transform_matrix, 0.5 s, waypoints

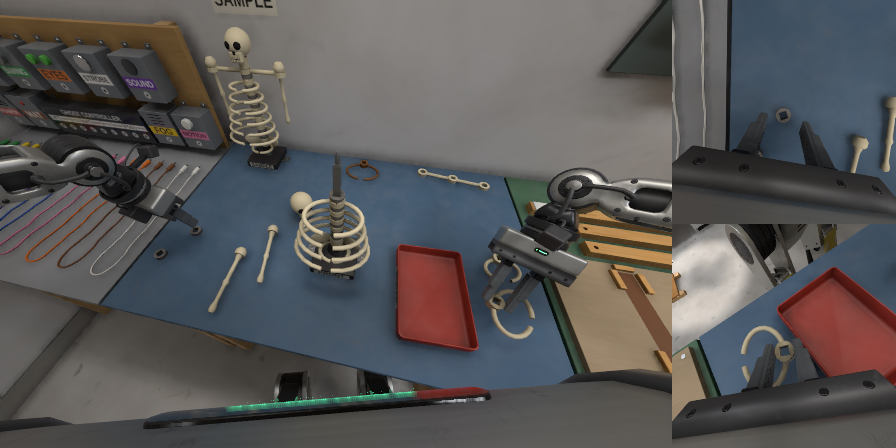R 231 -306 69, -50 40 -77, 62 78 0, 26. L 463 333 62, 24 -11 -97, -39 -92 0, 46. Base. Head -4 53. Camera 114 -5 471, 60 -4 -80, -7 -100 0
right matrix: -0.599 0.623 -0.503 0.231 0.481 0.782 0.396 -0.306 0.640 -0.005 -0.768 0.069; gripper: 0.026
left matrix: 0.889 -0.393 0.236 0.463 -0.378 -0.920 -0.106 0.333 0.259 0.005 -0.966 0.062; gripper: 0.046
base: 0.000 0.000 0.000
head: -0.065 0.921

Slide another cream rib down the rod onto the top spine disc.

right matrix: -0.237 0.951 -0.197 0.297 0.731 0.308 0.609 -0.181 0.640 0.000 -0.769 0.197; gripper: 0.000
left matrix: 0.889 -0.393 0.237 0.463 -0.378 -0.920 -0.106 0.333 0.259 0.005 -0.966 0.062
head: -0.065 0.920
